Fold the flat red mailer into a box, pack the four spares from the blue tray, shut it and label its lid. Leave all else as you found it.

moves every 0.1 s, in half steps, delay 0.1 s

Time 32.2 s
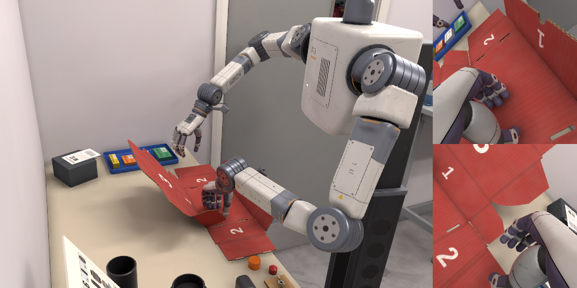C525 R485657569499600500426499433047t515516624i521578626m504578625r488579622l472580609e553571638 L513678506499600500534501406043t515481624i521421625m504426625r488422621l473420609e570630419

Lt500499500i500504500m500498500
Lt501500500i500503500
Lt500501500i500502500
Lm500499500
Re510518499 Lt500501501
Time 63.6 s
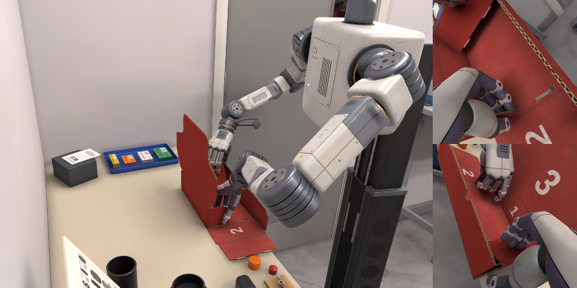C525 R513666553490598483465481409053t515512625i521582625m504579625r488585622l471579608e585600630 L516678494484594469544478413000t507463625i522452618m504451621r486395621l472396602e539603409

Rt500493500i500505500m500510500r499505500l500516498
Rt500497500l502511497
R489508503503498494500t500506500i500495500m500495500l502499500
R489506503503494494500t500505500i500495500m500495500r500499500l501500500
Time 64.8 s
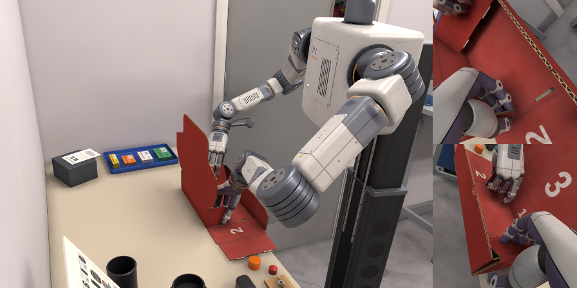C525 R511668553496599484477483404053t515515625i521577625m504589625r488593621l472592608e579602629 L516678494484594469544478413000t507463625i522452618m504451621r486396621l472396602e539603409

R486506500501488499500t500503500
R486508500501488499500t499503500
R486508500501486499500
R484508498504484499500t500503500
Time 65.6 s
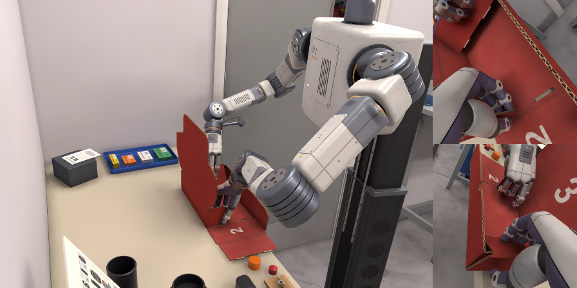C525 R508669552499599486496486401048t515521625i521579625m504588625r488592621l472592608e571605626 L516678494484594469544478413000t507463625i522452618m504451621r486396621l472396602e539603409

R484510498504482499500t500502500
R484510498504480499500t500503500
R483510500504478499500
R484510498506478500500t500502500i500499500
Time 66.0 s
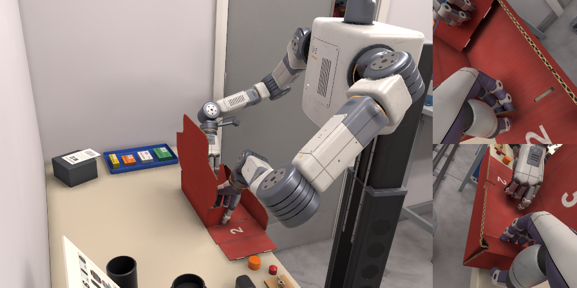C525 R507670552501599488508488401045t515523625i521579625m504588625r488592621l472592608e566607624 L516678494484594469544478413000t507463625i522452618m504451621r486396621l472396602e539603409

R484510498507480502500t500503500
R484508498507480502500i499500500
R484508501506482500500t500502500
R486508500506484500500t500502500
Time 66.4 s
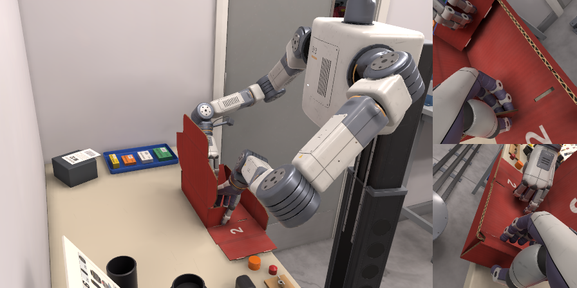C525 R505671551501600492524492403043t515527625i521581625m504588625r488592621l472592608e560609621 L516678494484594469544478413000t507463625i522452618m504451621r486396621l472396602e539603409

R486508500506486500500t500502500i500499500
R489508500507486502500t499502500i500499500
R487508501507488502500t499502500
R490510501506490500500t500502500i499500500
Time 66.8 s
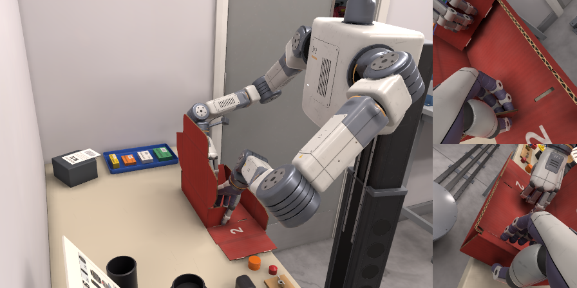C525 R504671551501600496533496406041t515529625i521582625m504588625r488592621l472592608e556610619 L516678494484594469544478413000t507463625i522452618m504451621r486396621l472396602e539603409

R490508501506494500500t500502500
R491508503504496501500t500502500
R493508501503496500500i500499500
Rt500497500i500499500r500499500l500501500
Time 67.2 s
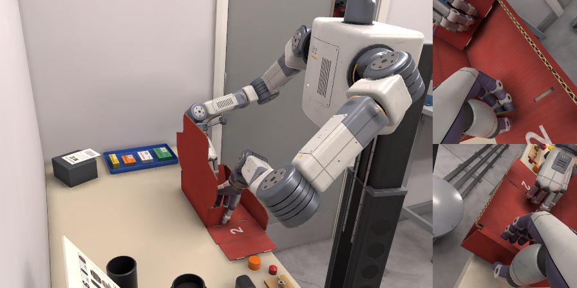C525 R503672551500600499537499407040t515531625i521584625m504588625r488592621l472592608e555610618 L516678494484594469544478413000t507463625i522452618m504451621r486396621l472396602e539603409

R493508501t501504498i500496500m500498500r500498500
R494510503l500499500
hold
Rr500498500l500499500
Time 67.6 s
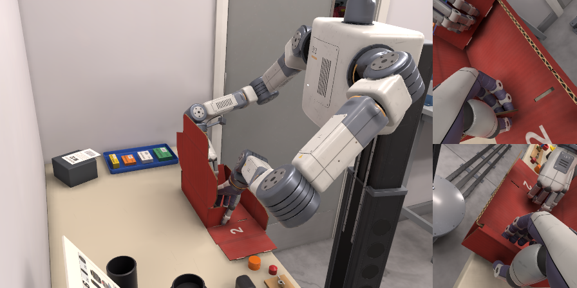C525 R503672552500600500538499408036t516534623i521584625m504587625r488591621l472591608e555610618 L516678494484594469544479413000t507463625i522452618m504451621r486396621l472396602e539603409

R494506500i500497500
hold
Rr500499500
Rr500499500
hold
Ri500497500m500499500r500499500
hold
Rr500499500
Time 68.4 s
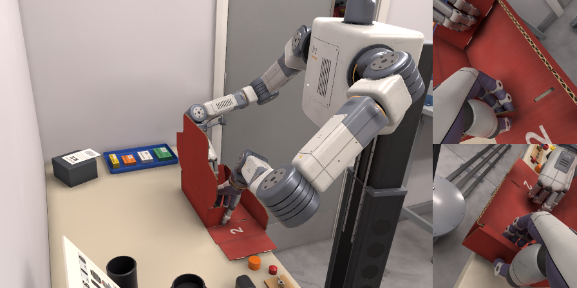C525 R503672552500600500538499408033t516536623i521582625m504586625r488587621l473587610e555610618 L516678494484594469544479413000t507463625i522452618m504451621r486396621l472396602e539603409

Rr500499500
hold
Rr499499500
hold
Rr500499500
Rr500499500
hold
Rr500499500
hold
Rr500499500
Rr500499500
hold
Rr500499500
hold
hold
Rr500499500
hold
hold
Rr500499500
hold
hold
Rr500499500
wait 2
Rr500499500
hold
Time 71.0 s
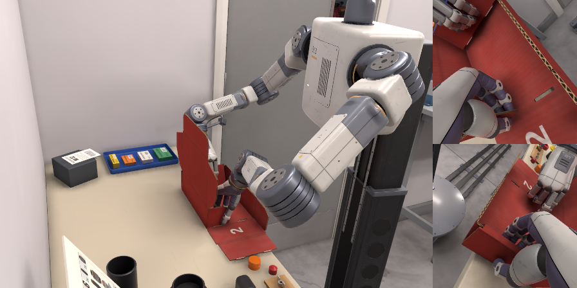C525 R503672552500600499538499408033t516536623i521582625m504586625r488581621l473588610e555610618 L516678494484594469544479413000t507463625i522452618m504451621r486396621l472396602e539603409

hold
Rr500499500
hold
hold
Ri500497500
hold
hold
hold
Rr500499500
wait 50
R493506501499500499500
R494506503496500499500
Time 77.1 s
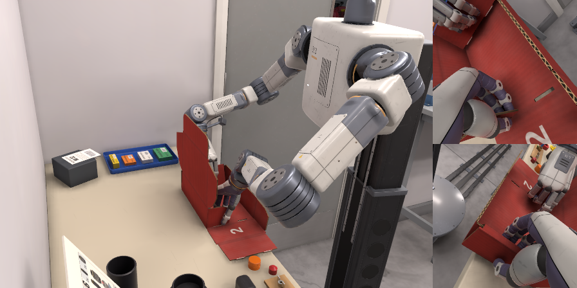C525 R503672552500600499538499408033t516536623i521582625m504586625r488581621l473589609e555610618 L516678494484594469544479413000t507463625i522452618m504451621r486396621l472396602e539603409

R494506503494500497500
R494506503494500497500
R493506501494500497500
R494506503494500497500
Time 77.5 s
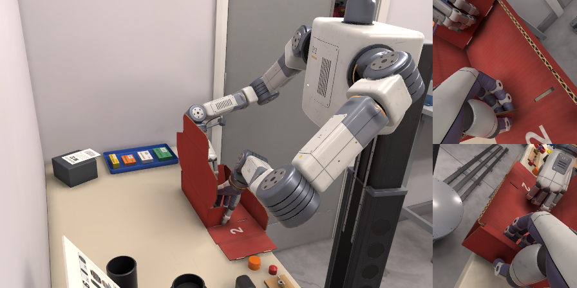C525 R503673552502600495538495408033t516536623i521581625m504586625r488581621l473589609e555611618 L516678494484594469544479413000t507463625i522452618m504451621r486396621l472396602e539603409

R494506503494500497500
R494506503493500496500
R493506501493500496500
R494506503493500496500t500501500i500497500m500499500
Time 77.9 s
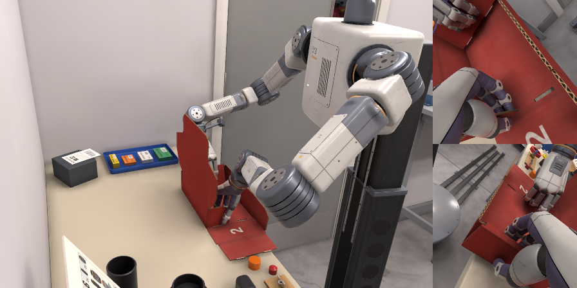C525 R503673552503600491538491408033t516536623i521582625m504586625r488581621l473589609e555611617 L516678494484594469544479413000t507463625i522452618m504451621r486396621l472396602e539603409

R494504503494500497500t500503500r500499500
R494504503494500497500t500504499i500496500m500499500
Rt500505499i500495500m500498500
Rt500506498i500494500r500498500
